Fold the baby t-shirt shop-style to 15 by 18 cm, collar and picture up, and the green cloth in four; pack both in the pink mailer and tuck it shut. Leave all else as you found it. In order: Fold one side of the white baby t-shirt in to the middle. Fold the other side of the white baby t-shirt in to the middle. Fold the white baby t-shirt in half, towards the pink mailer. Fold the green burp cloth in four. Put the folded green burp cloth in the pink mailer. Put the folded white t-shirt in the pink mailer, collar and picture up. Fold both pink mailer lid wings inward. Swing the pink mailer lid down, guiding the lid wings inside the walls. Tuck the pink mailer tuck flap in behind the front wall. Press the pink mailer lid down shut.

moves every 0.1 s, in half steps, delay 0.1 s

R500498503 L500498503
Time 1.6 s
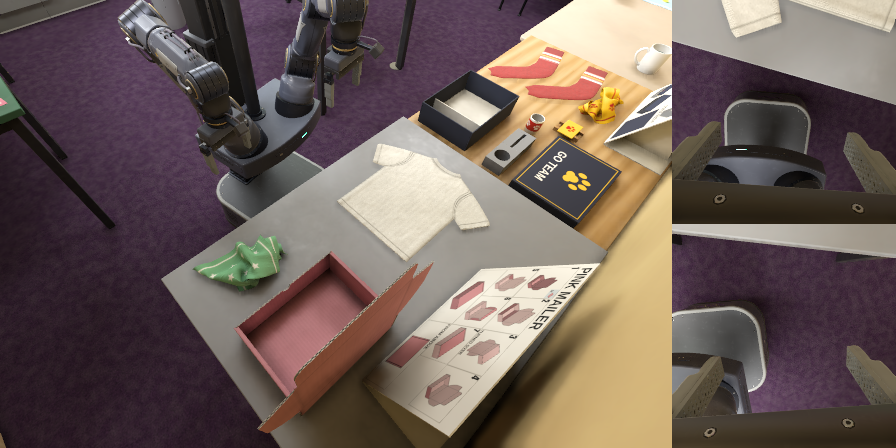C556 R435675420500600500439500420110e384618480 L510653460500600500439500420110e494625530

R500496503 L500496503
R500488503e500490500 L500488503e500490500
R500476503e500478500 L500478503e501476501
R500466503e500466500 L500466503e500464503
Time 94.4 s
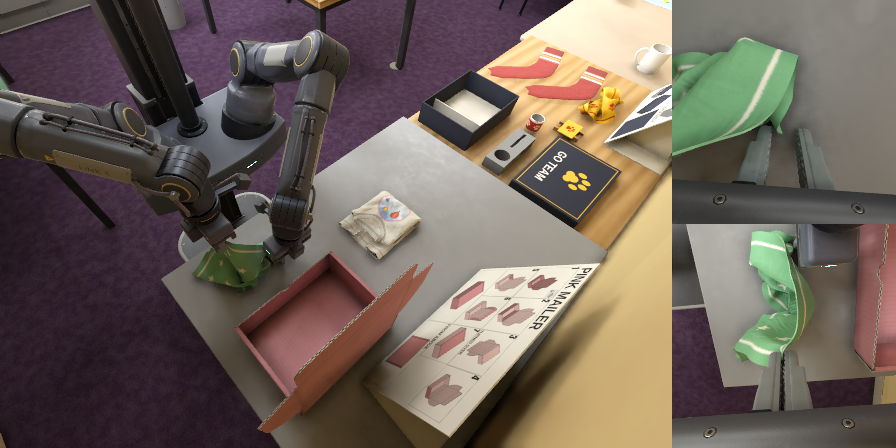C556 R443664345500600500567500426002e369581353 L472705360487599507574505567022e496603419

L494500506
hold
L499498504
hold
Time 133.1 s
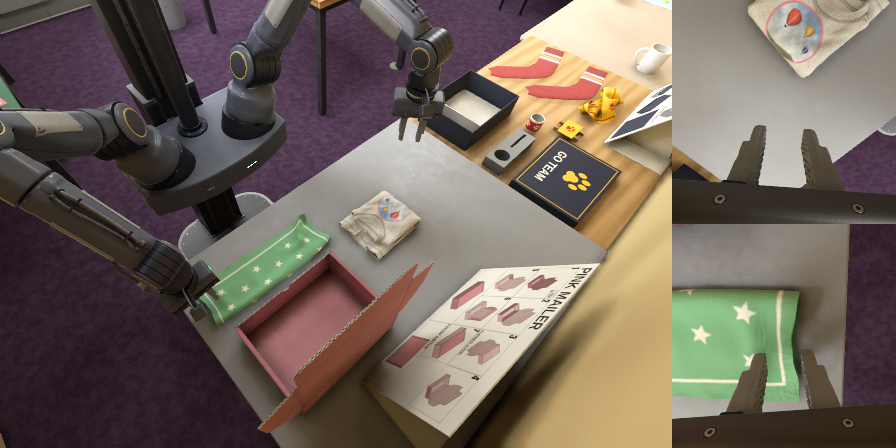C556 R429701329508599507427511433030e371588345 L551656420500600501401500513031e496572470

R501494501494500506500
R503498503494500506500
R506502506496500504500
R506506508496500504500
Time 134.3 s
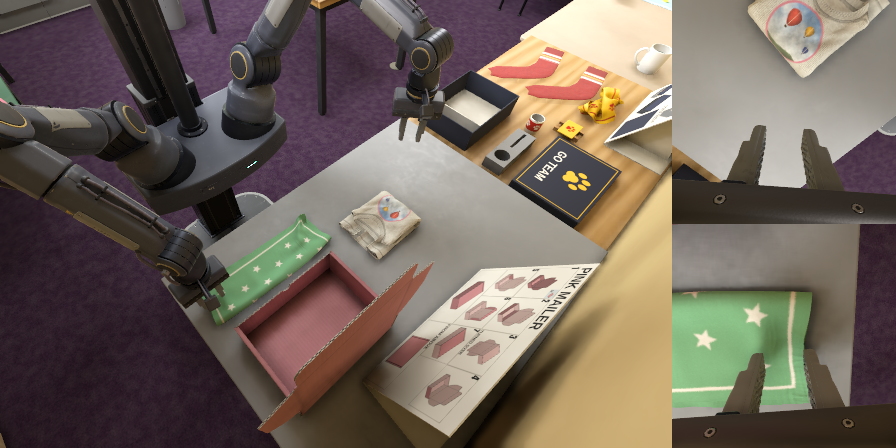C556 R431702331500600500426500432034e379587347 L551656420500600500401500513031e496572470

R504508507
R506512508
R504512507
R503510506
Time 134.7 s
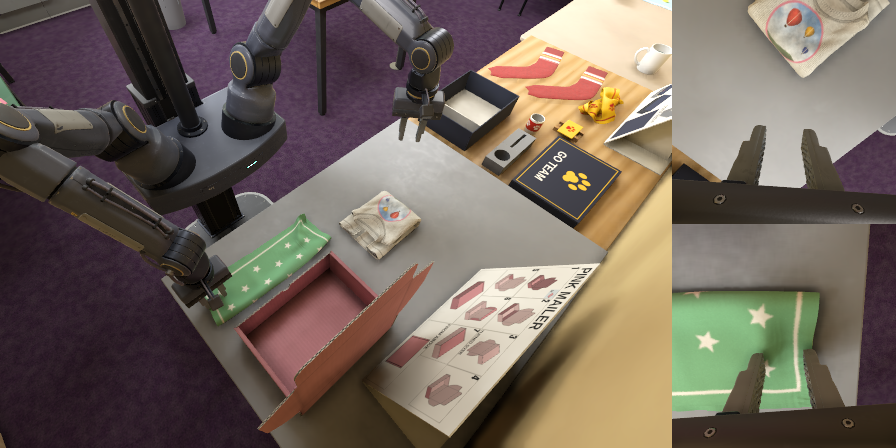C556 R432704332500600500426500432034e380587346 L551656420500600500401500513031e496572470

R500510503
R499508501
R500506500
hold
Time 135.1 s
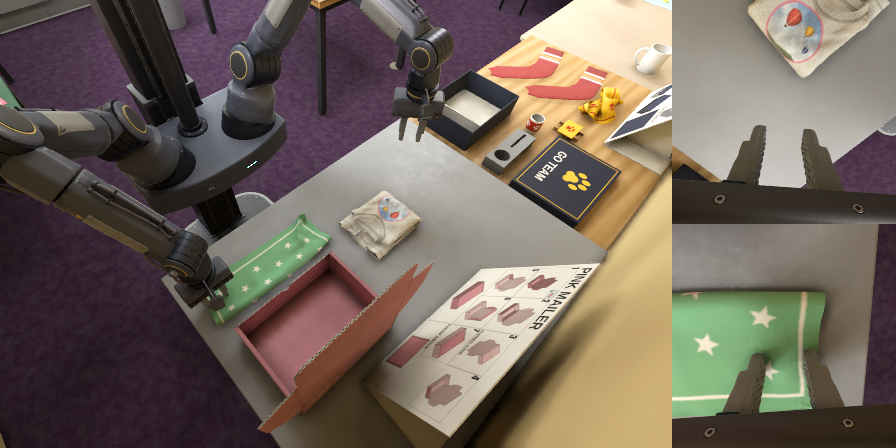C556 R432706332500600500426500432034e382588345 L551656420500600500401500513031e496572470

hold
R499504501500500500495
hold
hold
hold
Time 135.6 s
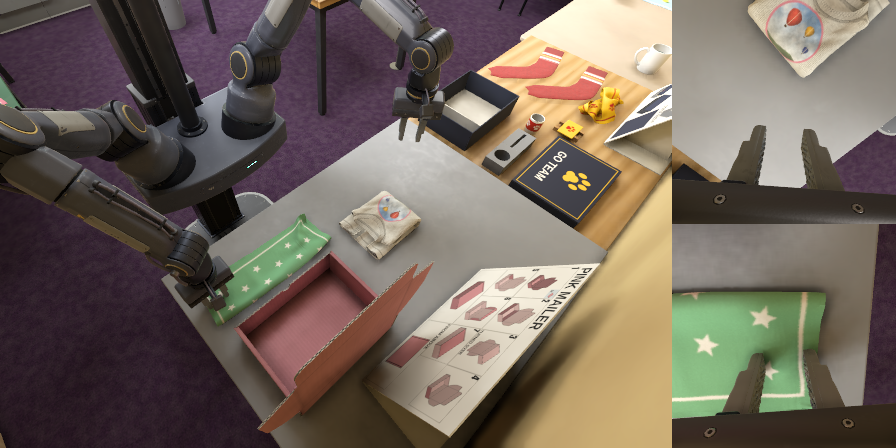C556 R433706332500600500426500432034e382588345 L551656420500600500401500513031e496572470

hold
hold
R500504503501500499496
hold
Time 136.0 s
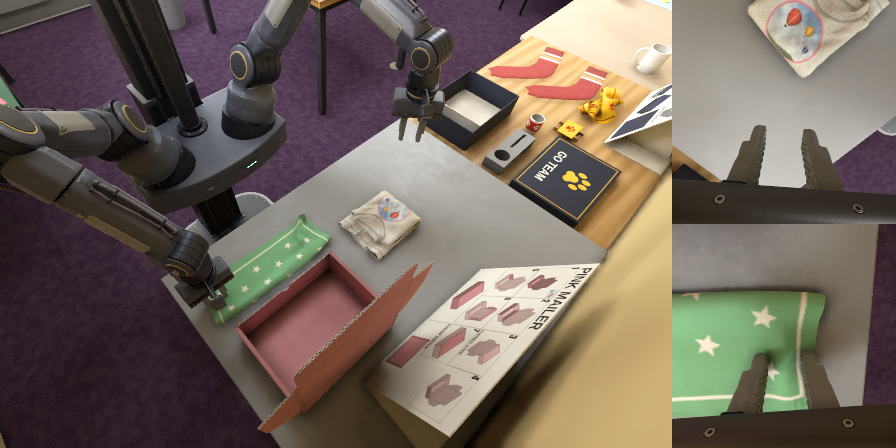C556 R433706332500600500426499432029e382588345 L551656420500600500401500513031e496572470

R501504504501500499496
R503504506
R503504506501500499495
R503504506
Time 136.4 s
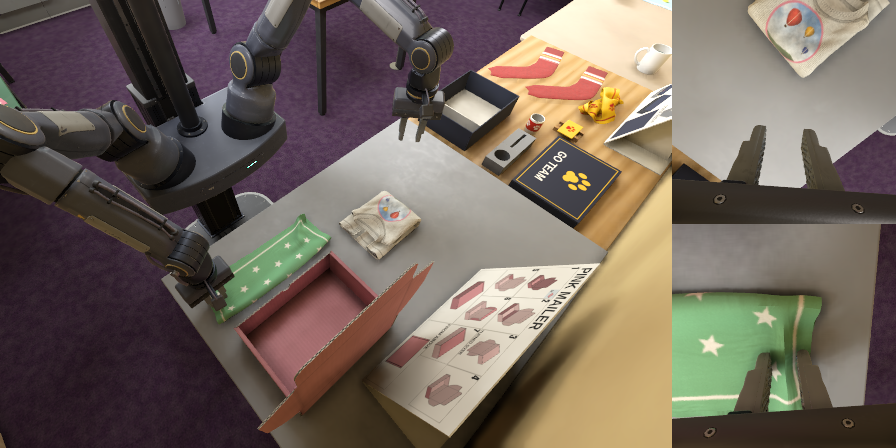C556 R433706332500600500426500432022e382589345 L551656420500600500401500513031e496572470

R503504506500500500496
hold
R500504506500500500496
R502504507501500499500
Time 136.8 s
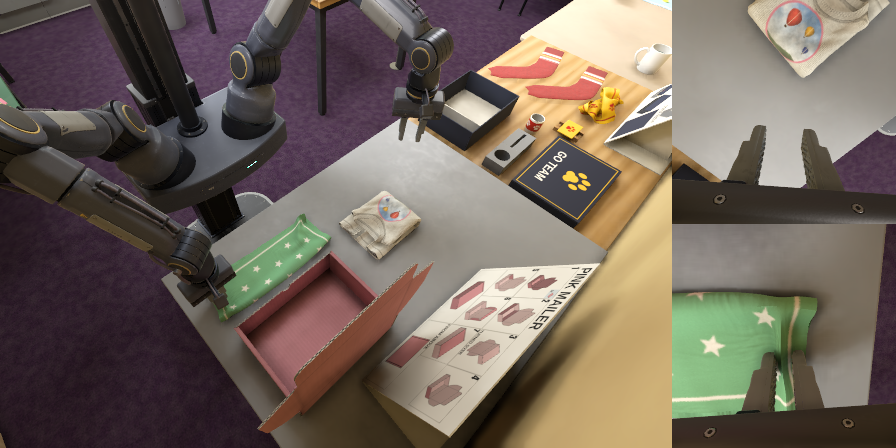C556 R434706333500600500426500432014e383588345 L551656420500600500401500513031e496572470

R503504506501500499497
R503504506
R503504506500500500495
hold
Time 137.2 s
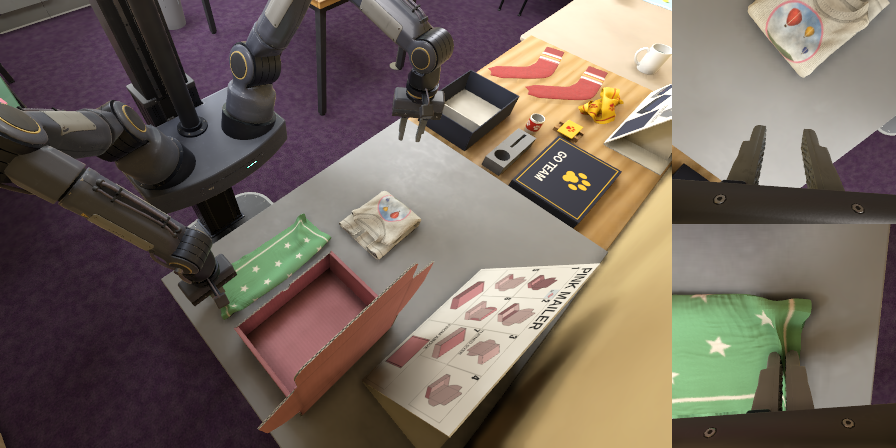C556 R434706333500600500426500432003e383588345 L551656420500600500401500513031e496572470

R501504504
hold
hold
R499504504
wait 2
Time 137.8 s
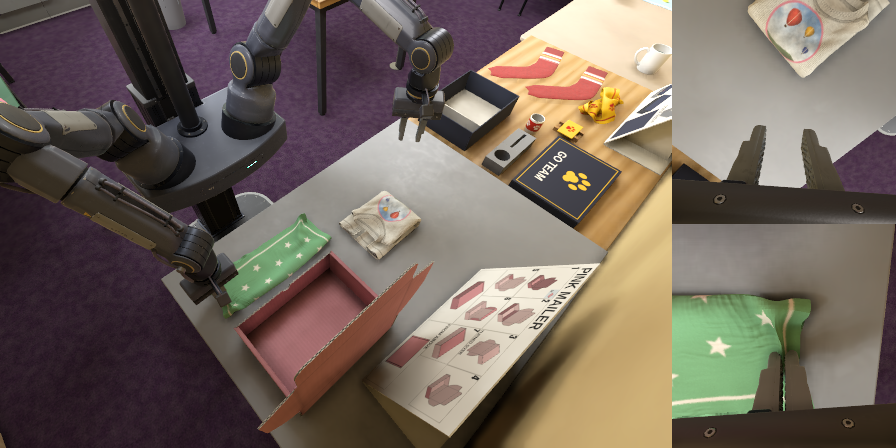C556 R435706334500600499427500432002e384588346 L551656420500600500401500513031e496572470

hold
R499498501
R499492501
R499482501
R499474504
R499470504
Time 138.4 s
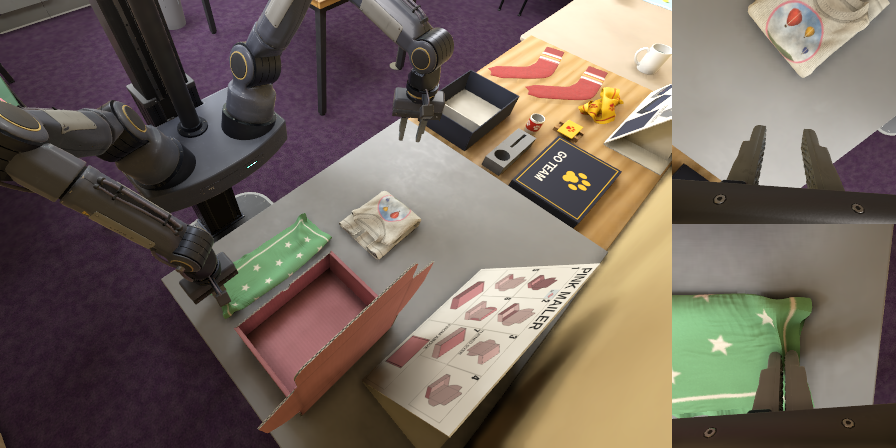C556 R435704334500600500426500432002e383588346 L552656420500600501401500513031e496572470

R500470503
R500476500
R499484501
R499492501
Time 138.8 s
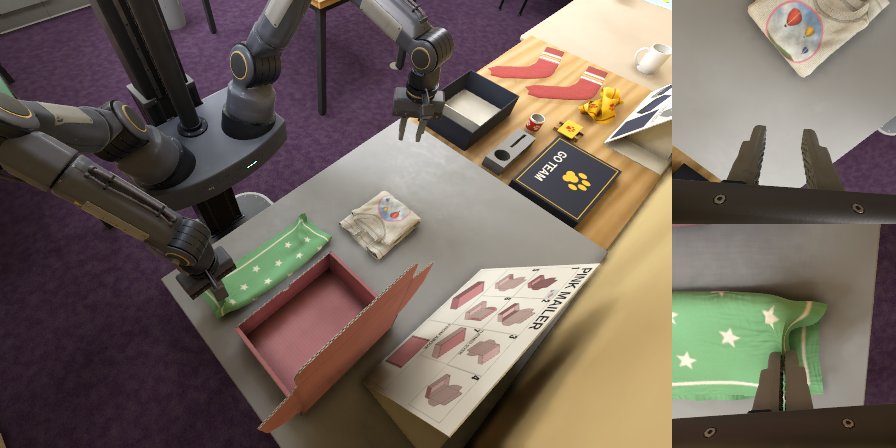C556 R435699334500600500426500432002e381585349 L551656420500600500401500513031e496572470

R499496501
hold
hold
R496504499501500499500e493510490
R494510497503500497500
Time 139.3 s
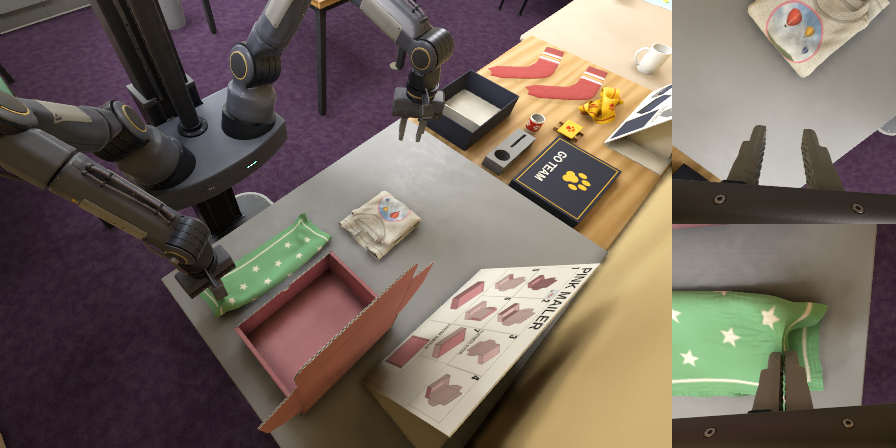C556 R435698334500600500426500432002e381584349 L551656420500600500401500513031e496572470

R491516494504500496500
R491516494504500496500
R490516493504500496500
R489514492503500494500
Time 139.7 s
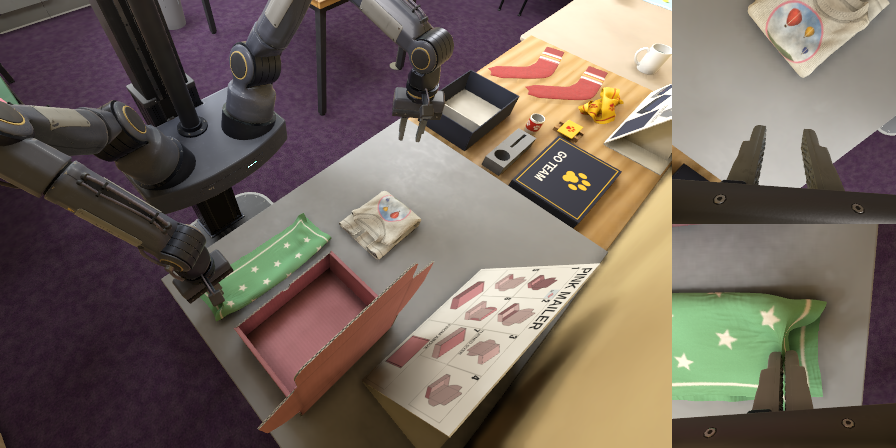C556 R434700333502600502426503432002e378587347 L551656420500600500401500513031e496572470

R487508490504500493500
R484502487506500491500
R483500486507500493500
R481500485508500491500
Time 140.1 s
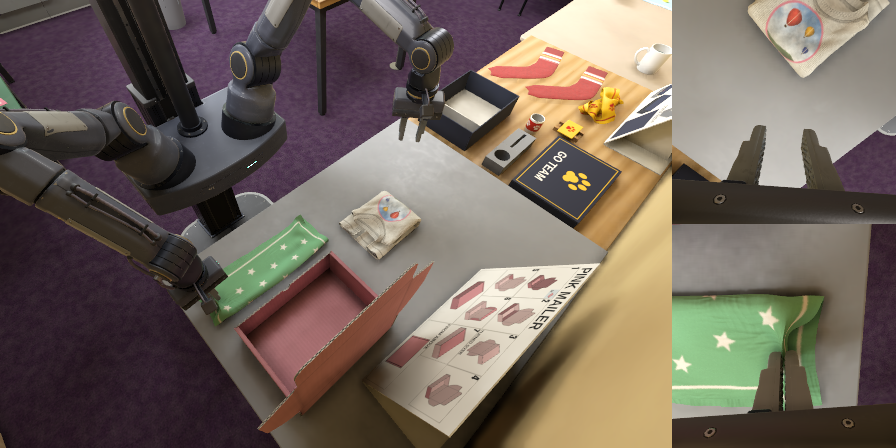C556 R431702331507600506427509433002e374589345 L551656420500600500401500513031e496572470

R483500486508500491500
R479500485507500490500
R479500485508500491500
R477500483508500491500
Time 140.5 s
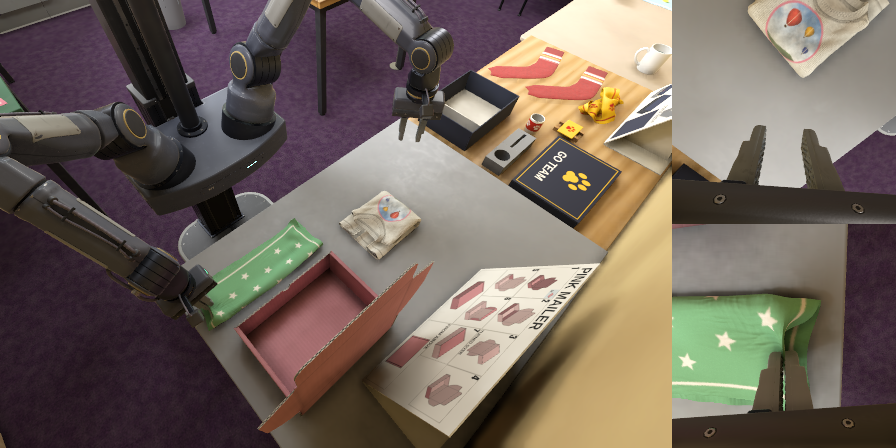C556 R428703328513599511428517433002e368591344 L551656420500600500401500513031e496572470

R481500485508500491500
R483500486507500490500
R486498489508500491500
R487498490508500491500
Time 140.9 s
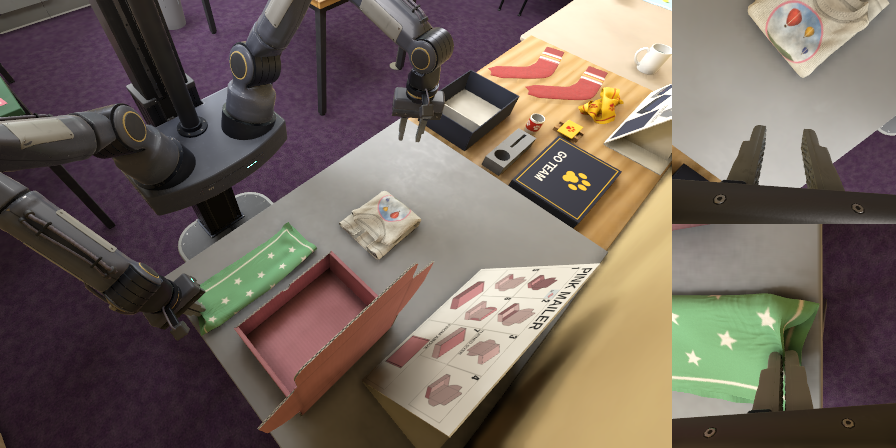C556 R424703324519597517429525434002e361594342 L551656420500600500401500513031e496572470

R491500494508500491500
R493500496507500490500
R496498499
hold
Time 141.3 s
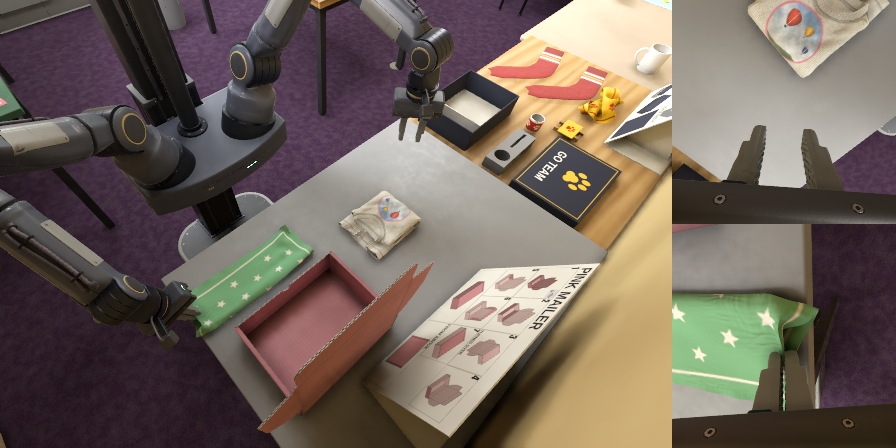C556 R422703322525594523431534436002e356597341 L551656420500600501401500513031e496572470

hold
hold
R499496501501500499500
R499492501504500496500
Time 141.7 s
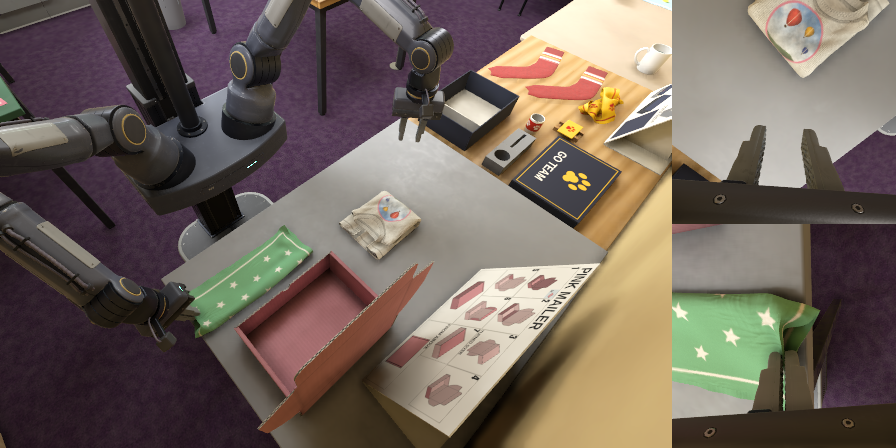C556 R422703322526594523431534436002e356597341 L551656420500600501401500513031e496572470

R499484501504500496500
R499480501504500496500
R499478499504500496500
R499480499504500496500
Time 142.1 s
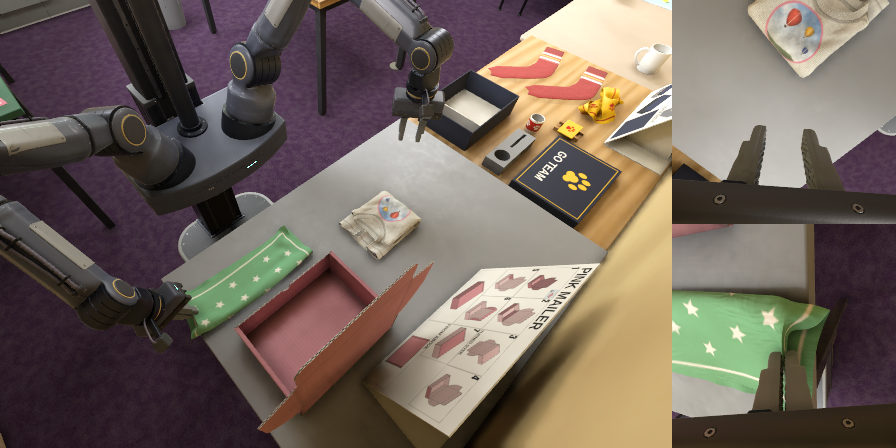C556 R422700322528592526432538437002e354597342 L551656420500600501401500513031e496572470

R497482500504500496500
R497488500506500494500
R497494500507500493500
R497500500508500491500
